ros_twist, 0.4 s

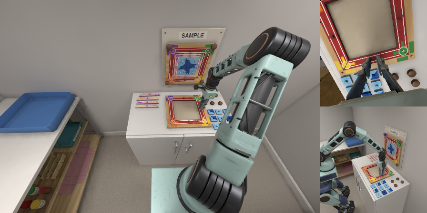R 533 -184 851, 0 0 -100, 100 1 0, 22. Base. Camera -3 133 1509, 63 -1 -77, -2 -100 0

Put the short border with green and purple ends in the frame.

twist: {linear: {x: 0.064, y: 0.151, z: 0.052}, angular: {x: -0.02, y: -0.06, z: 0.00}}
gripper: {position: 0.028}
cmd_vel: {linear: {x: 0.000, y: 0.000}, angular: {z: 0.000}}
